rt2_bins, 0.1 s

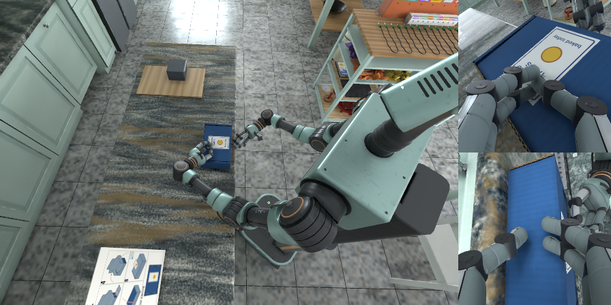R 478 -31 933, 15 95 -26, 26 22 94, 15, tips 0 -16 146, 12 15 146, -12 16 146. L 565 83 972, 15 -90 -41, -93 2 -38, 0, tips 0 5 145, 12 -3 146, -12 -5 146. Base. Camera 176 419 1910, 28 -36 -89, -75 -66 3

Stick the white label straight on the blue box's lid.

0 128 128 128 128 128 128 224 128 128 128 128 128 128 128 128 128 124 124 128 128 128 128 255 128 128 128 128 128 128 128 128 128 128 128 128
